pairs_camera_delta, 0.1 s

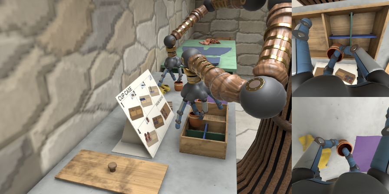R 219 -128 1748, 21 86 46, 51 30 -81, 26, tips 0 -23 179, 146 0 157, 0 23 179, -145 0 158. L 245 87 1112, 22 87 44, 39 33 -86, 0, tips 0 8 178, 116 0 177, 0 -9 178, -116 0 177. Base. Camera 624, -3 -93 -38

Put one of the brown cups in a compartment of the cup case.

R: position x=+0 y=+14 z=+6 rotation rx=+0.1 ry=-0.1 rz=+0.1 grip=-1 thumb thumb_x=+0 thumb_y=+2 thumb_z=+0 index index_x=+0 index_y=+0 index_z=+0 middle middle_x=+0 middle_y=-2 middle_z=+0 ring ring_x=+0 ring_y=+0 ring_z=+0 | L: position x=+1 y=+24 z=+10 rotation rx=+0.0 ry=+0.0 rz=+0.1 thumb thumb_x=+0 thumb_y=-22 thumb_z=-16 index index_x=+0 index_y=+0 index_z=+0 middle middle_x=+0 middle_y=+34 middle_z=-26 ring ring_x=+0 ring_y=+0 ring_z=+0 | base forward=+0 left=+0 turn_left=+0.0
